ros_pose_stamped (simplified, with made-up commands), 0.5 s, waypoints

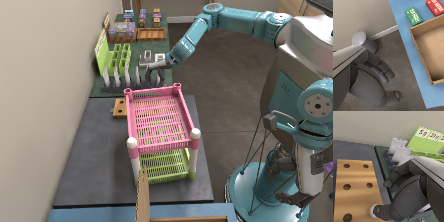R 559 -360 121, 25 19 -95, 59 -81 0, 39, tips 15 19 124, 21 74 125, 4 74 125. L 430 281 257, 16 -34 -93, 4 -94 35, 28, tips 15 -26 124, 22 -68 125, 4 -69 125. Base. Camera 744 468 742, -21 -71 -68, -96 29 -1
right_pose: {position: {x: 0.5589, y: -0.3596, z: 0.1209}, orientation: {x: -0.939, y: -0.304, z: -0.151, w: 0.050}}
right_gripper: {position: 0.0395}
right_thumb: {thumb_x: 0.0153, thumb_y: 0.0194, thumb_z: 0.1243}
right_index: {index_x: 0.0215, index_y: 0.0737, index_z: 0.1251}
right_middle: {middle_x: 0.0039, middle_y: 0.0742, middle_z: 0.1254}
left_pose: {position: {x: 0.4300, y: 0.2806, z: 0.2574}, orientation: {x: 0.981, y: 0.036, z: 0.075, w: 0.175}}
left_gripper: {position: 0.0278}
left_thumb: {thumb_x: 0.0155, thumb_y: -0.0255, thumb_z: 0.1241}
left_index: {index_x: 0.0216, index_y: -0.0681, index_z: 0.1252}
left_middle: {middle_x: 0.0040, middle_y: -0.0686, middle_z: 0.1249}
base: {forward: 0.0000, left: 0.0000, turn_left: 0.000}

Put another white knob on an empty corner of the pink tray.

right_pose: {position: {x: 0.5586, y: -0.3650, z: 0.0436}, orientation: {x: -0.940, y: -0.301, z: -0.156, w: 0.049}}
right_gripper: {position: 0.0400}
right_thumb: {thumb_x: 0.0154, thumb_y: 0.0193, thumb_z: 0.1243}
right_index: {index_x: 0.0214, index_y: 0.0737, index_z: 0.1251}
right_middle: {middle_x: 0.0044, middle_y: 0.0744, middle_z: 0.1252}
left_pose: {position: {x: 0.4298, y: 0.2806, z: 0.2571}, orientation: {x: 0.981, y: 0.036, z: 0.074, w: 0.175}}
left_thumb: {thumb_x: 0.0156, thumb_y: -0.0260, thumb_z: 0.1239}
left_index: {index_x: 0.0216, index_y: -0.0689, index_z: 0.1250}
left_middle: {middle_x: 0.0041, middle_y: -0.0686, middle_z: 0.1249}
base: {forward: 0.0001, left: -0.0001, turn_left: 0.000}
